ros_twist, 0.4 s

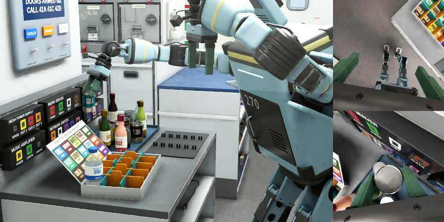R 609 -541 237, 52 15 -84, 26 -96 -1, 51. L 400 163 436, 0 0 -100, 0 -100 0, 110. Base. Camera 916 1370 639, -31 -92 -25, -95 32 0

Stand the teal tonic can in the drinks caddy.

right_twist: {linear: {x: -0.023, y: 0.192, z: 0.097}, angular: {x: 0.00, y: 0.00, z: 0.00}}
right_gripper: {position: 0.047}
left_twist: {linear: {x: 0.000, y: 0.000, z: 0.000}, angular: {x: 0.00, y: 0.00, z: 0.00}}
left_gripper: {position: 0.110}
cmd_vel: {linear: {x: 0.000, y: 0.000}, angular: {z: 0.000}}
